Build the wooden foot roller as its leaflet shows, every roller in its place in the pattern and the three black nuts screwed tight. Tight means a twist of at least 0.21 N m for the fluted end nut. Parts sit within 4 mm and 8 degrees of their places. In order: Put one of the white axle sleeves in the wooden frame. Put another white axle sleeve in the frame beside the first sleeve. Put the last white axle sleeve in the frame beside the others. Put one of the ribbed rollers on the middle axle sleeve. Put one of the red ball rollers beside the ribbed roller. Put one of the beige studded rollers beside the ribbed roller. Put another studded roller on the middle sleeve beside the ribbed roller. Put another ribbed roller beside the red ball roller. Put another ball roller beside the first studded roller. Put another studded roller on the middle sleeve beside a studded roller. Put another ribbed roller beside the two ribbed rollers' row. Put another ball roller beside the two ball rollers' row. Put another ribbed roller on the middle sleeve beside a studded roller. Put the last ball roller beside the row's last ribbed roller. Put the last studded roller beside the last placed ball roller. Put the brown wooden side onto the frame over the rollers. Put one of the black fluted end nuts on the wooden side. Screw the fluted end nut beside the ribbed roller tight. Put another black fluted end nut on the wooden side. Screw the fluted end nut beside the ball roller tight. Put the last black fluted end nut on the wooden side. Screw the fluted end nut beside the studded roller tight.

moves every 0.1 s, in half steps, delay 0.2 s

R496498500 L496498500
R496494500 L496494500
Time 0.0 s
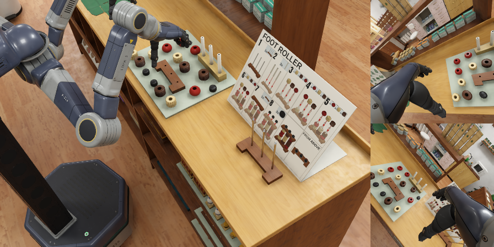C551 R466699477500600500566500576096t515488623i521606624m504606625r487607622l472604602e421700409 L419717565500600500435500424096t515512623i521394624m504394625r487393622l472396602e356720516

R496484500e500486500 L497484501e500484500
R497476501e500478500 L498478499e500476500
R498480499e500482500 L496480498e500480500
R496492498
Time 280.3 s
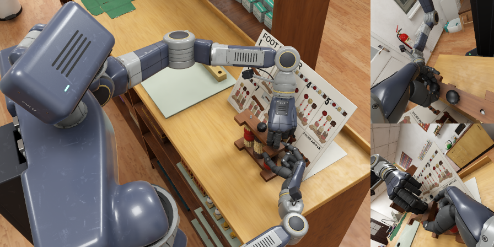C551 R542745414449500586586500551033t515513624i515578625m506545563r490543556l478542551e481742314 L541739421500600500546500589022t516472624i524435625m506435625r490457556l478458551e483684460

L496498498502540501500t500501500i500499500m500499500
L497498501502482501500t500502500i500499500m500498500e493498512
L497500501502428501500t499503500i500498500m500497500
L496500503500400500500t499504500i500497500m500496500e432528600
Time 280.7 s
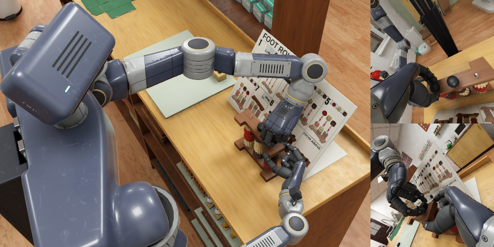C551 R542745414449500586586500551033t515513624i515578625m506545563r490543556l478542551e481742314 L541739421500600500573500569025t517474624i524433625m506434625r490457556l478458551e488682451

L495498502500392500500t499504500i500495500m500495500r500502504l501502502
L496498500500392500500r500501503l500501503e415526586
L497496496499394497500r500502507l501502506
L497498496498398499500r500500504l500500504e427506558
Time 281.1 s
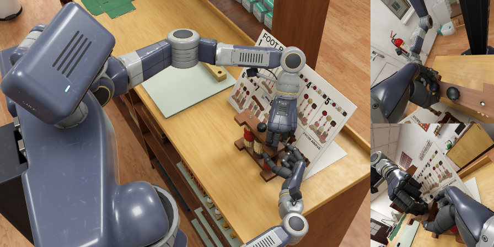C551 R542745414449500586586500551033t515513624i515578625m506545563r490543556l478542551e480742314 L541739421499600501509499600034t515478624i524429625m506428625r490458558l478459552e472687471

L496498498498406499500r500500504l500500502
L498498499499412497500r500500502l500500502
L499498497499420497500r500500502
L497498496500424500500e487502507
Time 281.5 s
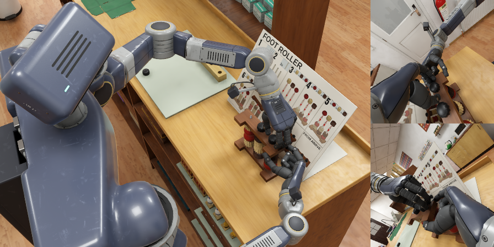C551 R542745414449500586586500551033t515513624i515578625m506545563r490543556l478542551e481742314 L541739421499600501439499580036t515479624i524427625m506427625r490459563l478460557e459686482

L496498498499424502500r500501501l500500501e495522497
L498500499500420500500r500501501
L498498499501418498500
L499498497500410500500r500500501
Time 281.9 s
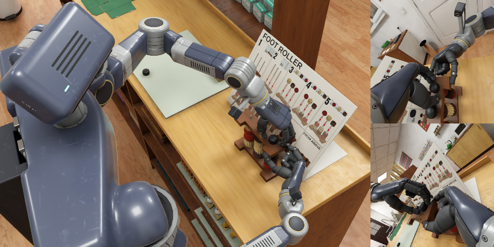C551 R542745414449500586586500551033t515513624i515578625m506545563r490543556l478542551e481742314 L540739421499600500406499533036t515479624i524427625m506427625r490459565l478460559e458688482

L500500500500400500500l501501501e561516451
L500500500502394501500
L498500499502394501500t500498500i500503500m500504500e579510422
L496500498502392501500t500489500i500511500m500512500
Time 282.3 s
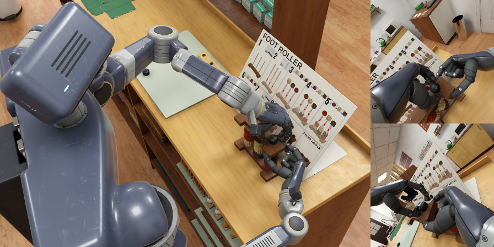C551 R542745414449500586586500551033t515513624i515578625m506545563r490543556l478542551e481742314 L541739421500600499406500465036t515479624i524427625m506427625r490460566l478461559e469692473

L496500498502398501500i500512500m500512500
L496500498504434502500t500499501i500505500m500506500
L496500500503474504500t502495499i499502499m500504498
L496502500501494503500t504479494i498508497m499511495r500500498l500499498
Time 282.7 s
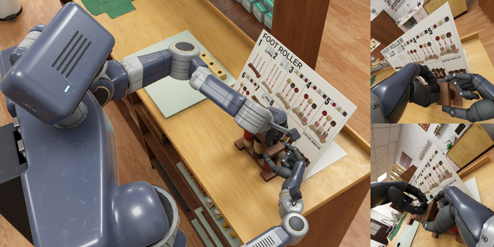C551 R542745414449500586586500551033t515513624i515578625m506545563r490543556l478542551e481742314 L541738421501600500455500411024t513475625i525436626m507435627r490460566l479461560e481695458

Lt505466487i497515495m499516492r500500497l501500497
L496500500500504500500t505462484i497517494m499519491l501500497
L497498501500538500500t505463484i497519494m499520491r500500497l501500497e482488533
L497498501500576500500i497519493r500500497
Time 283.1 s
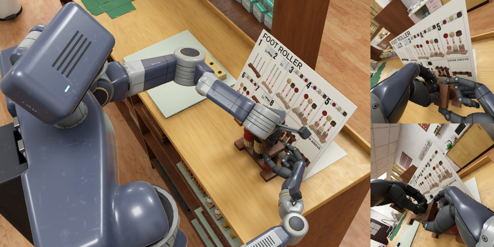C551 R542745414449500586586500551033t515513624i515578625m506545563r490543556l478542551e481742314 L541739421500600500459500409021t515472624i524436625m506436626r490460564l479461557e481695457

L497500501500596500500i497518493l500500498e444484577
L497500501499600502500t503465485m500518492r500500497l500500498
L497500501499600502500t502466486i498516494m500517492l500500498e430486569
L497500501498598499500t501468487r500499497l500499498
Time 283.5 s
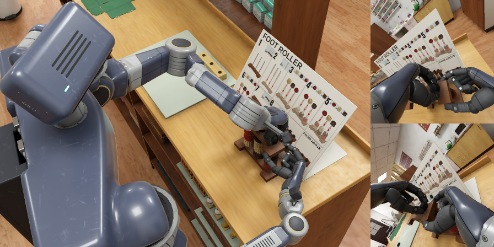C551 R542745414449500586586500551033t515513624i515578625m506545563r490543556l478542551e481742314 L541739421499600500412500452021t516473624i523437625m506437626r490460560l479461554e470692471

L497500501498594499500t501469488i498515495m499516493l500499498e443484546
L497500501500588500500t501470488i497514495r500499498e462466536
L497500501500580500500m500515493r500499498l500499499
L499498502498574499500t501471489
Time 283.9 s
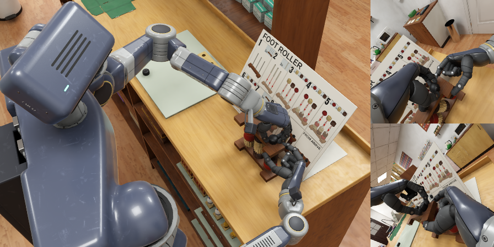C551 R542745414449500586586500551033t515513624i515578625m506545563r490543556l478542551e481742314 L541739421499600501401499513021t515473624i524437625m506436626r490459558l479460552e459687481

L499498502498572499500r499499499l500499499
L499498502498570499500
L499498502499570502500
L499498502499570502500e531512476
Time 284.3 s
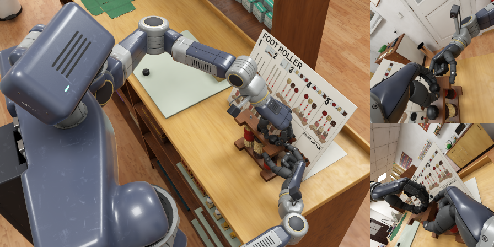C551 R542745414449500586586500551033t515513624i515578625m506545563r490543556l478542551e481742314 L540739421500600501422500563021t516473624i524436625m507436626r490458556l478458551e458687482

L499498502500570500500t500470489m499516493r500499500
L500498500500570500500
L498498499500554500500
L498498499500528500500
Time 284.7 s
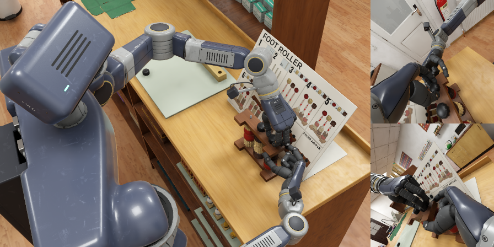C551 R542745414449500586586500551033t515513624i515578625m506545563r490543556l478542551e481742314 L541739421500600500470500595021t516472624i524436625m506436626r490457556l478458551e465689476

Lt498470488
hold
hold
L500498500500520500500t497468487i498516494m499516492e521490486
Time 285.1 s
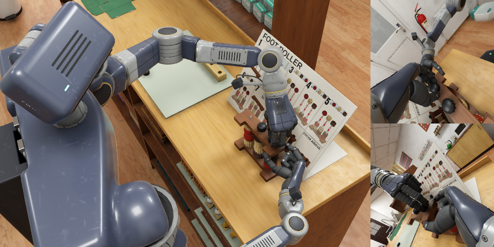C551 R542745414449500586586500551033t515513624i515578625m506545563r490543556l478542551e481742314 L540739421500600500482500598021t517473624i524436625m506436626r490457556l478458551e468689474

L499498502500542500500
L498498499500550500500
L498498499500548500500
L498498499500530500500t496467486i497517494m501517492
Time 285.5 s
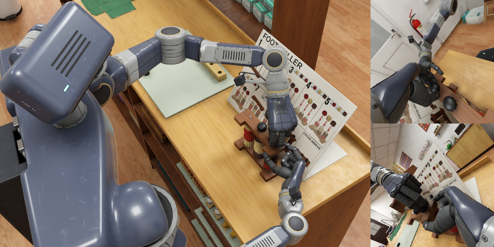C551 R542745414449500586586500551033t515513624i515578625m506545563r490543556l478542551e481742314 L541739421500600500501500600021t517472624i524436625m505437625r490457556l478458551e473688470

Li497518494
hold
L498498499500502500500
hold
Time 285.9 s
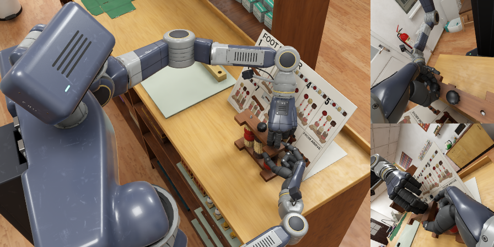C551 R542745414449500586586500551033t515513624i515578625m506545563r490543556l478542551e480742314 L541739421500600500518500598021t517472624i524436625m506436625r490457556l478458551e476687467

Lt495467486i497517494m499517493
L496498500500504500500
L496498500500516500500t494468487m500516493
L498498499500524500500
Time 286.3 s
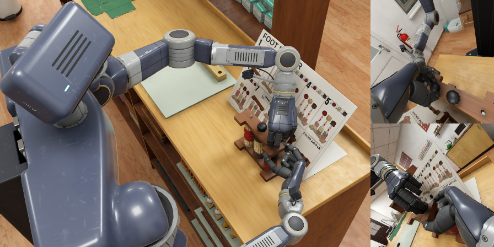C551 R542745414449500586586500551033t515513624i515577625m506545563r490543556l478542551e480742314 L541739421500600500519500598021t516472624i524435625m505437626r490457556l478458551e476687467

L498498499502518501500
hold
L496498500501504498500t493469487m499516493
hold
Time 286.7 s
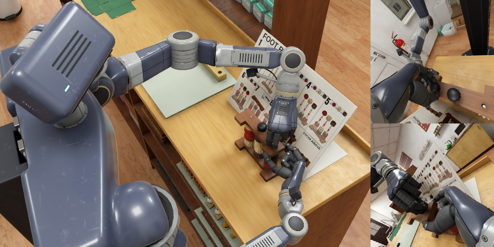C551 R542745414449500586586500551033t515513624i515577625m506545563r490543556l478542551e480742314 L541739421499600500529500596021t516472624i523436625m507436626r490457556l478458551e479686464

L497498501500502500500
hold
hold
Lt497477492i499512496m500512495
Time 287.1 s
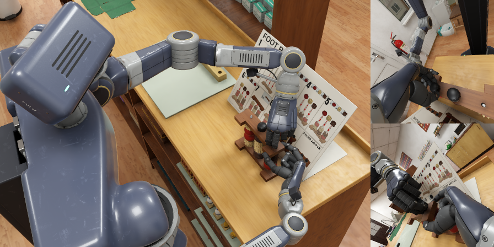C551 R542745414449500586586500551033t515513624i515577625m506545563r490543556l478542551e480742314 L541739421500600500530500595022t516473624i524435626m506436626r490457556l478458551e479686464

Lt498492498i500504499m500504499
Lt500501500i500499500m500499500
Lt499502500i499498500m500498500
Lt499503500i499497500m500497500
Lt499504500i500497500m500496500
Li500496500m500495499r500501502l500502504
Lt500501500i500498500r500502506l500501503
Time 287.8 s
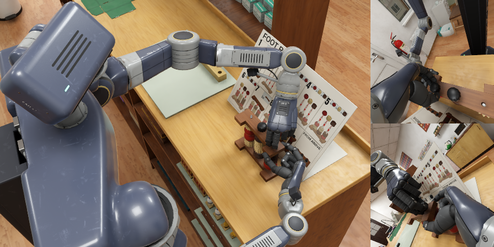C551 R542745414449500586586500551033t515513624i515577625m506545563r490543556l478542551e480742314 L541739421500600500530500595029t515476624i523431626m506432626r490457556l478458551e479686464

Lm501499500r500501504l501502506
Lm501500500l501500503
Lr500500502l500500503
Ll500500502
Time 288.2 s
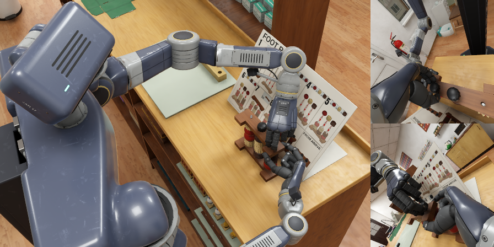C551 R542745414449500586586500551033t515513624i515577625m506545563r490543556l478542551e480742314 L541739421500600500531500595033t515477624i523429626m506429626r490459561l478460556e479686464

Lr500500502
L496496498t500504500i500496500m500496500r500500502l501500501
L498478499r500500502l501500501e504486500
L494460503500498500500r500500502e499472511
L476452523500490500500l500500501e474480536
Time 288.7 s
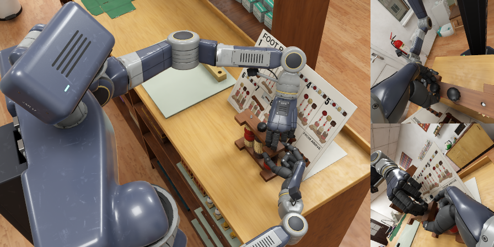C551 R542745414449500586586500551033t515513624i515577625m506545563r490543556l478542551e480742314 L541737421500600500530500595038t515480624i523426626m507426625r490459564l479460558e479685464

L454456548500478500500r500501501e443496562
L433482573500466500500r500501501e409514580
L417510589500458500500e380528583
L412524595500454500500e368530571
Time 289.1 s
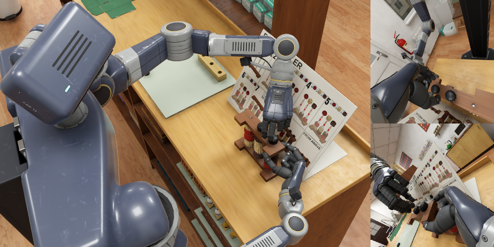C551 R542745414449500586586500551033t515513624i515578625m506545563r490543556l478542551e480742314 L534729428500600500519500598041t515481624i523425626m507425625r490459565l478460559e467684477

L413524594500454500500e364528553
L413524594499456502500e362526536
L411524593499456502500e364526519
L413524594500454500500e367524505
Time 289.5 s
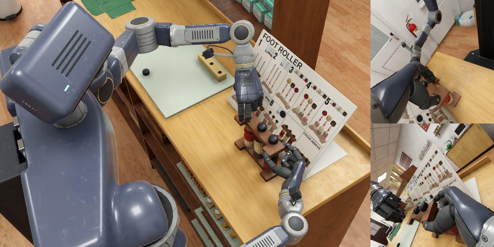C551 R542745414449500586586500551033t515513624i515578625m506545563r490543556l478542551e480742314 L515734449500600500485500599041t515481624i523425626m507425625r490460566l478460559e436690489

L413524594500454500500e374520493
L413524594500456500500e383518482
L413524594500456500500e392514473
L413524594502456501500e403514465
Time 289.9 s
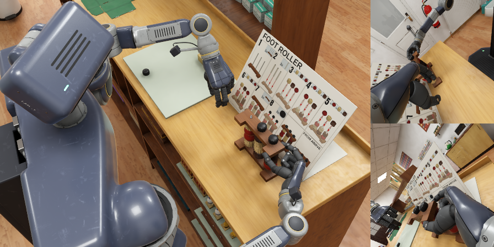C551 R542745414449500586586500551033t515513624i515578625m506545563r490543556l478542551e481742314 L494740472501600500449501586041t515481624i523425626m507425625r490460566l478460559e408695488

L413524594501454503500e414512462
L413524594499454502500e425508462
L413524594500456500500e437508461
L413524594502456501500e448508462
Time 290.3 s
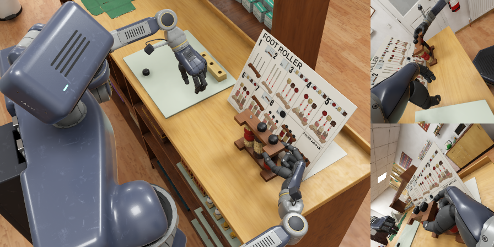C551 R542745414449500586586500551033t515513624i515578625m506545563r490543556l478542551e481742314 L475746493500600499423501563041t515481624i523425626m507425625r490460566l478460559e388698479

L413522594502456501500e458506468
L414522592502456501500e467504473
L414524592502454501500e476504478
L413524594500454500500e485504485
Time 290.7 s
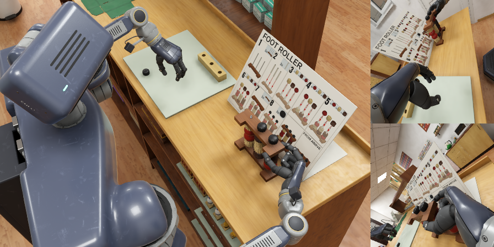C551 R542745414449500586586500551033t515513624i515578625m506545563r490543556l478542551e481742314 L455751513500600500406500534041t515481624i523425626m507425625r490460566l478460559e378699472

L414524592500456500500e492500493
L423524583502460501500e498500499
L434528571502466501500e505502503
L458534543502478501500
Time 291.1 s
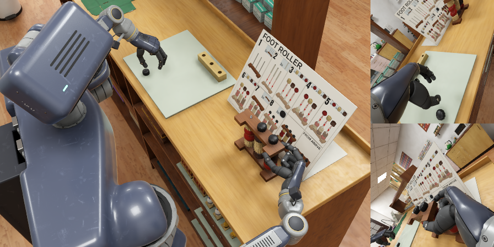C551 R542745414449500586586500551033t515513624i515578625m506545563r490543556l478542551e481742314 L439756531501600499400501505041t515481624i523425626m507425625r490460566l478460559e376700470

L483534518502490501500
L496520503
hold
hold
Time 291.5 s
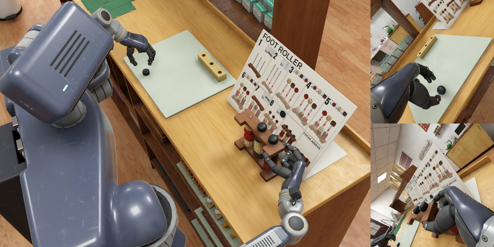C551 R542745414449500586586500551033t515513624i515578625m506545563r490543556l478542551e481742314 L431763540500600499400500491041t515481624i523425626m507425625r490460566l478460559e378702470

hold
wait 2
L502498496
hold
L499498497
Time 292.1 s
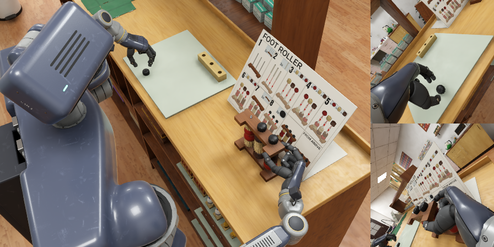C551 R542745414449500586586500551033t515513624i515578625m506545563r490543556l478542551e481742314 L431764539500600500400500491041t515481624i523425626m507425625r490460566l478460559e378702470

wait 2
L502512501
L505528503
L504536500
L501536498t500496500i500505500m500505500
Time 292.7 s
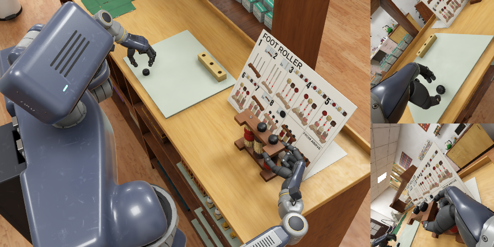C551 R542745414449500586586500551033t515513624i515578625m506545563r490543556l478542551e481742314 L432766540500600500400500491041t515481624i523425626m507425625r490460566l478460559e380703471

L499532497t500490500i500506500m500511500
L499524497t500495500i500506500m500505500
L499512497t500496500i500506500m500506500
Lt500500499i500502500m500502500
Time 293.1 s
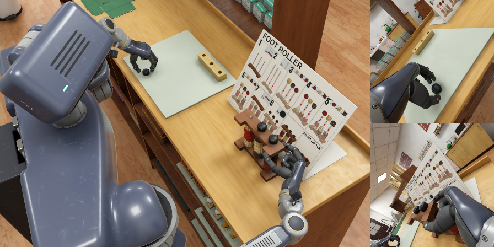C551 R542745414449500586586500551033t515513624i515578625m506545563r490543556l478542551e481742314 L432774540500600500400500491027t515474624i523431626m507433626r490460566l478460559e382706471

Lt501488497i500506498m499507497r500500499l501500499
Lt502479494i499509497m499510496r500500497l501500497
Lt502479494m499510496
Lt501480494i499509497m500510496r500500497
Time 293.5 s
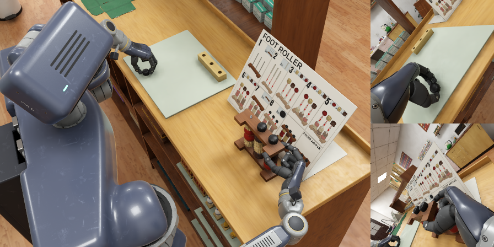C551 R542745414449500586586500551033t515513624i515578625m506545563r490543556l478542551e481742314 L432774540500600500400500491023t516473624i524435625m506435625r490460565l479460558e382706471

L499494497t501483495i499508498r500500497l500500498
L498478499m500509497l500500498e490486501
L502456496500498500500t500484496i499507498r500500497l500499498e482480499
L518436480500496500500t500485496m500508497r500499497l501499498e470480488
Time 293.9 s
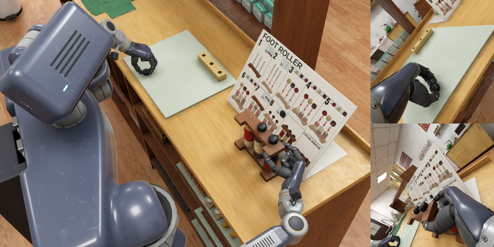C551 R542745414449500586586500551033t515513624i515577625m506545563r490543556l478542551e481742314 L432773540500600500400500491023t516472624i524435625m506435625r490460561l479460555e381705471

L534428462500494500500i499506498l500499498e463482480
L546446450500494500500t500486496r500499498l500499498e479510472
L546470450500494500500r500499498l500500498e512562461
L544482453500492500500t501484496m499509497l500499498e532582458
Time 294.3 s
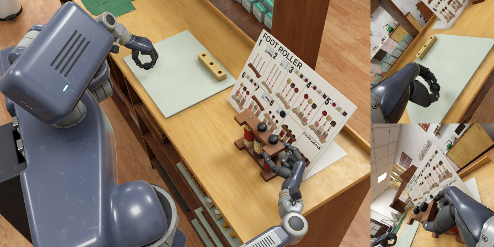C551 R542745414449500586586500551033t515513624i515578625m506545563r490543556l478542551e481742314 L439760533500600500401500487023t515472624i524435625m507435625r490459558l478459553e375704467

L546482452500490500500t501482495i499507498r500499499e534572464
L562474436500490500500i499508498m499510496e537566461
L580468416500488500500m500510496r499499499e556574455
L589464407500486500500r499499499e574576452
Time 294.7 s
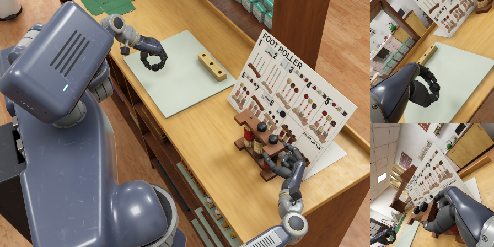C551 R542745414449500586586500551033t515513624i515578625m506545563r490543556l478542551e481742314 L451755522500600500402500481022t515472624i524435625m506435625r490458556l478458551e383720458

L589466407500486500500e586570456
L586466408500486500500e588556459
L586466408500486500500t500484495i499507498e573536471
L586466408500486500500
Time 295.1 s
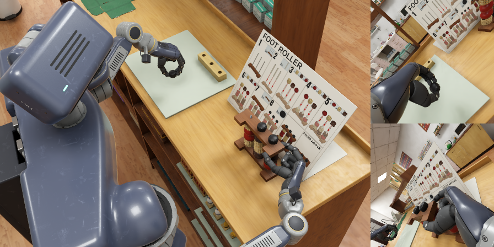C551 R542745414449500586586500551033t515513624i515577625m506545563r490543556l478542551e481742314 L470748503500600501405500470022t515472624i524435625m506435625r490457556l478458551e400735448

L587466406498486499500
L589466407498486499500
L588466409500486500500
L588466409500486500500e554474564
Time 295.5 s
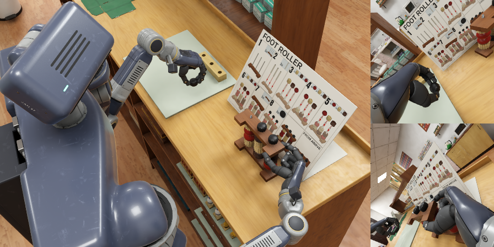C551 R542745414449500586586500551033t515513624i515578625m506545563r490543556l478542551e481742314 L490741483500600500408500460023t515472624i524435625m506435625r490457556l478458551e411737448

L589466407498486499500e571464571
L588466409498484499500e595462559
L586466408498484499500e615460540
L581468414501486498500e616460522
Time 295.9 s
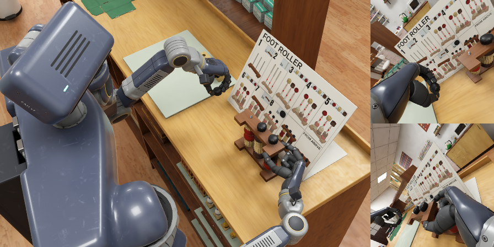C551 R542745414449500586586500551033t515513624i515578625m506545563r490543556l478542551e481742314 L510734464500600500413500450023t515472624i524435625m506435625r490457556l478458551e427730462

L571474425501490498500e602462505
L548494446498494499500e565478494
L525510470498496499500
L509512487
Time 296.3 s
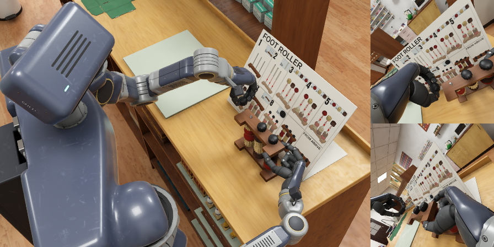C551 R542745414449500586586500551033t515513624i515578625m506545563r490543556l478542551e481742314 L525729448500600500418500443023t515472624i524435625m506435625r490457556l478458551e447723464

hold
hold
hold
hold
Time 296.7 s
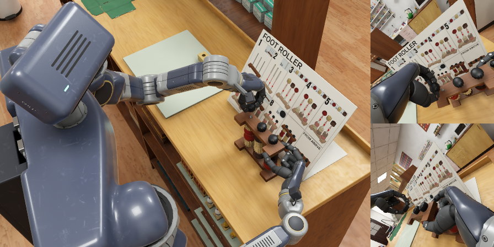C551 R542745414449500586586500551033t515513624i515578625m506545563r490543556l478542551e481742314 L527731447500600500418500442023t515472624i524435625m506435625r490457556l478458551e448723463

hold
L496500500
hold
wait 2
L499500497
